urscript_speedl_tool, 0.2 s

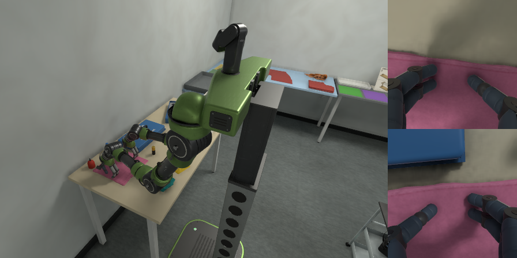R -379 997 1119, 0 100 0, 90 0 -44, 42, tips 0 -30 145, 12 29 146, -12 29 146. L -463 996 943, 0 100 0, -91 0 41, 42, tips 0 30 146, 12 -29 146, -12 -29 147. Base. Camera 1014, 3 56 83, 100 -6 0

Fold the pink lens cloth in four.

speedl(in_tool([0.000, 0.000, 0.000, 0.00, 0.00, 0.00]), a=5) # right
rq_move(170) # right
set_thumb([0.000, 0.000, 0.000]) # right
set_index([0.000, 0.000, 0.000]) # right
set_middle([0.000, 0.000, 0.000]) # right
speedl(in_tool([-0.001, -0.004, 0.000, -0.01, -0.04, 0.00]), a=5) # left
rq_move(170) # left
set_thumb([0.000, 0.000, 0.000]) # left
set_index([0.000, 0.000, 0.000]) # left
set_middle([0.000, 0.000, 0.000]) # left
set_base([0.000, 0.000, 0.00])
